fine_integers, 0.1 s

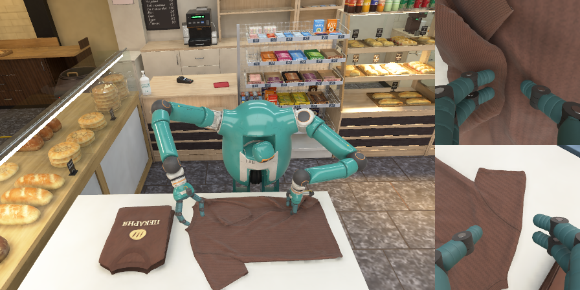R 537 -295 1028, 46 36 -81, 63 -77 2, 59, tips 0 -39 145, 12 38 146, -12 38 147. L 330 146 871, -20 -7 -98, 98 0 -20, 30, tips 0 24 145, 12 -23 147, -12 -23 146. Base. Camera 1369 -116 1910, -84 -6 -54, -4 100 -5
53723,-29523,102828,-26534,-9584,-8614,5940,0,-3871,14526,1152,3774,14631,-1151,3785,14658,33012,14633,87090,-21382,-21515,2912,2989,0,2400,14522,1151,-2302,14668,-1152,-2296,14646,0,0,0

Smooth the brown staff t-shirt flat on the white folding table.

50839,-29989,102303,-26227,-10633,-7870,4912,0,-3071,14426,1151,3174,14531,-1151,3185,14559,33450,15054,88890,-21381,-21516,2912,3992,0,2921,14534,1151,-2802,14668,-1152,-2796,14646,-11,-23,0
